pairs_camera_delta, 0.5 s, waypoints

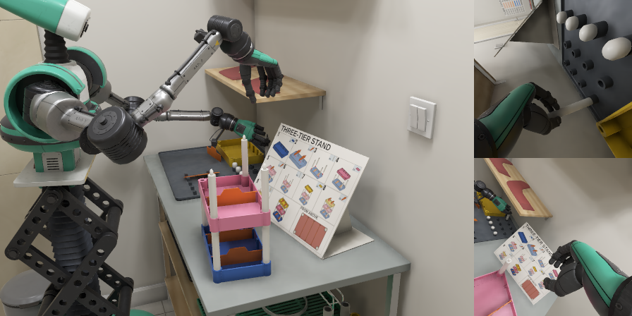R 55 -162 1165, 14 88 45, 64 -43 64, 29, tips 15 25 124, 21 69 125, 4 69 125, -12 70 122, -28 72 109. L 114 -67 1856, 84 28 47, -38 -31 87, 12, tips 15 -32 125, 23 -58 125, 6 -61 125, -10 -40 61, -21 -39 55. Base. Camera 694, -4 -94 -34

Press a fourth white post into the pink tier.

R: position x=+0 y=+0 z=+0 grip=+1 thumb thumb_x=+0 thumb_y=+0 thumb_z=+0 index index_x=+0 index_y=+0 index_z=+0 middle middle_x=+0 middle_y=+0 middle_z=+0 ring ring_x=+0 ring_y=+0 ring_z=+0 little little_x=+0 little_y=+0 little_z=+0 | L: position x=-1 y=-14 z=-5 grip=-12 thumb thumb_x=+1 thumb_y=-8 thumb_z=-2 index index_x=-1 index_y=+4 index_z=-2 middle middle_x=+0 middle_y=+3 middle_z=-2 ring ring_x=+0 ring_y=-1 ring_z=-4 little little_x=+0 little_y=-1 little_z=-2 | base forward=+0 left=+0 turn_left=+0.0
